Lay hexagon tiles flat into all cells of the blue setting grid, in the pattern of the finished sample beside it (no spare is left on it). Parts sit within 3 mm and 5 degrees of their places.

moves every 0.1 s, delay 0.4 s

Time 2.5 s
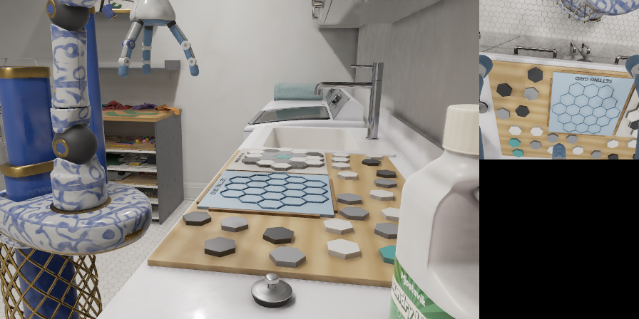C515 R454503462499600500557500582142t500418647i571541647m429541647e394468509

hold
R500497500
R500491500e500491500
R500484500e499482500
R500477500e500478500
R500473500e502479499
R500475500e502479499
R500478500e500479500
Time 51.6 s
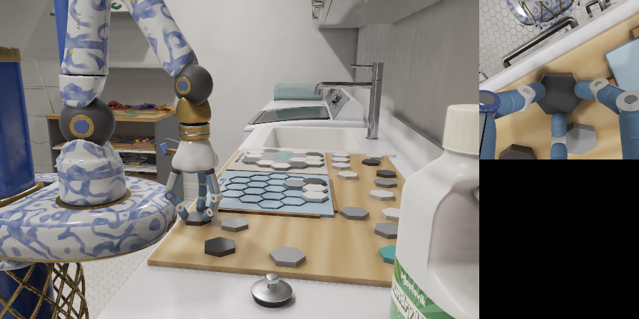C515 R475571439500600500594500535037t500474645i524513646m477513646e428446460

R511485505t500517493i477487488m522487488
R523487510t500518492i476487487m523487487
R533491515i476486486m524486486
R541496519
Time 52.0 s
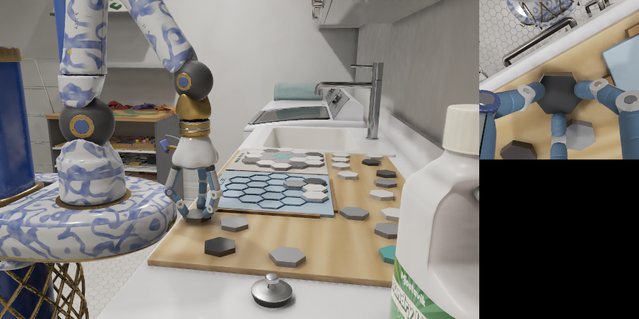C515 R476568440500600500594500535037t500474646i523513646m477513646e425445460

R545499520
R547500521
R547500521e535511516
R547500521500501499500
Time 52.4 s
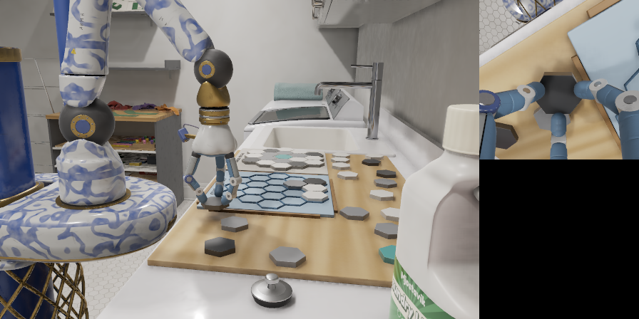C515 R489564446500600500594500535037t500474646i523513646m477513646e432446463

R546499521
R542499519
R537500516501500499500
R527503512
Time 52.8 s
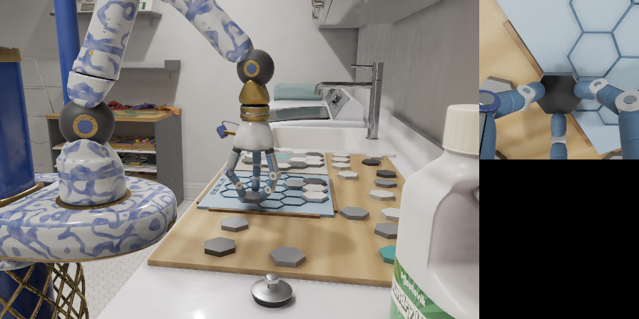C515 R510564454499600499594501535037t500474646i523513646m477513646e448451469

R516505507
R507503503
hold
hold
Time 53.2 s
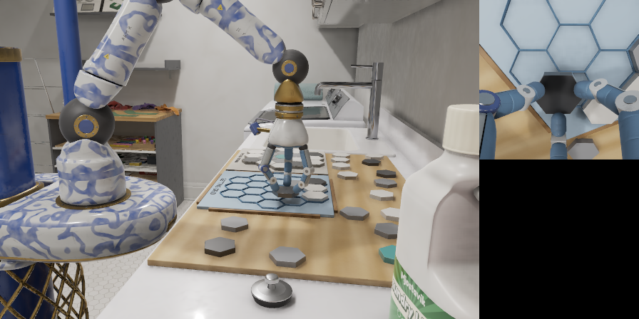C515 R525565461499600500594501534037t500474646i523513646m477513646e459457473

hold
R501501499
R501502499
R501504500
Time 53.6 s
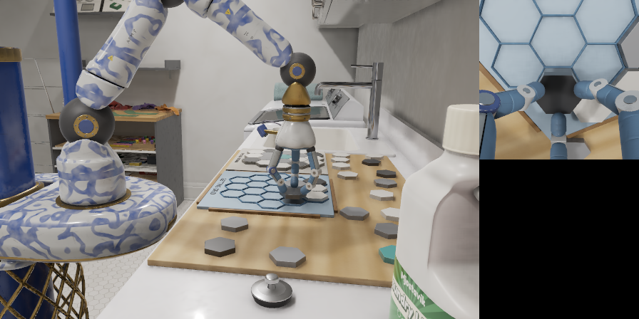C515 R527566462500600500594500534037t500474646i523513646m477513646e460458473

R500506500
R499506500
R500505500
R500503500t500513495i482490491m518490491
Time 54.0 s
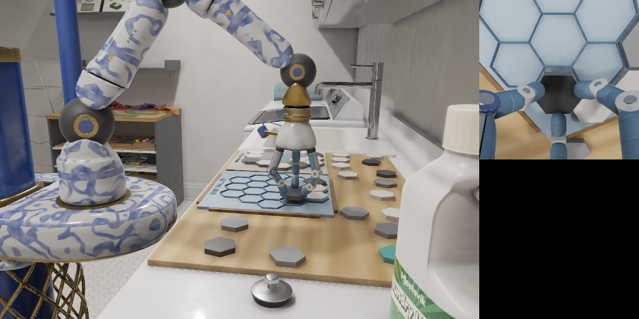C515 R528567462500600500594500534037t500474646i523513646m477513646e461458473

Rt500502499i495497498m505498498
Rt500494500i504503500m495503500
Rt500492501i506504501m494504501
Rm493505501
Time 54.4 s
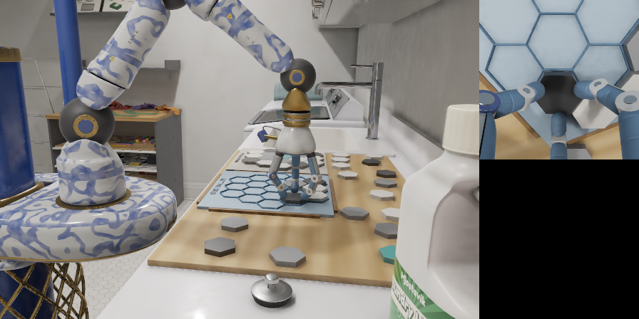C515 R528569462500600500594500534037t500474646i523513646m477513646e462459473

Rt500497501m496503501
Ri501500500m499501500
hold
hold
